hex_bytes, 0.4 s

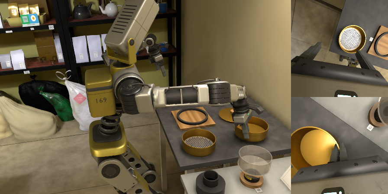R 419 717 991, 22 96 -16, -57 -1 -82, 4. L 61 585 1518, 26 96 8, 29 0 -96, 110. Base. Camera 1566, -3 45 89, 100 6 0

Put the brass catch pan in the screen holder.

4277BF6348A08125D4FFF800800800800800800000800800800
